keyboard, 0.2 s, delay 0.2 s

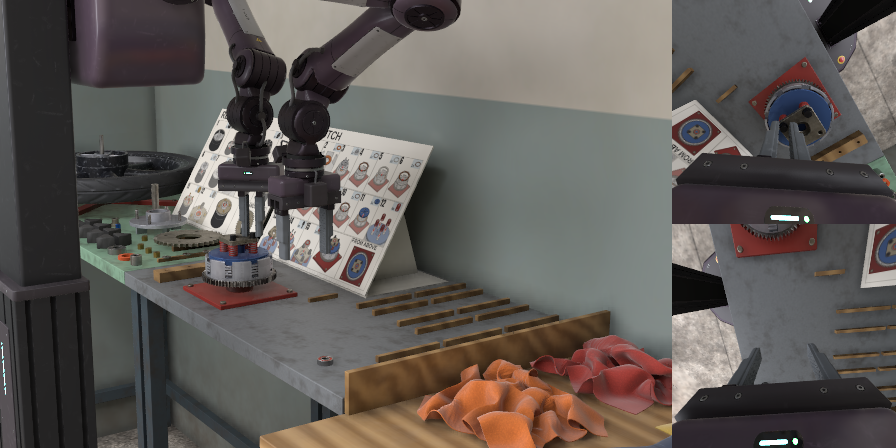R -51 377 1564, 0 100 1, 84 0 55, 66. L -152 386 1751, 0 100 -1, -99 0 15, 14. Base. Camera 508, 0 21 98, 100 0 0

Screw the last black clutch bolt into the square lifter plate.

L> r1 w1 z11
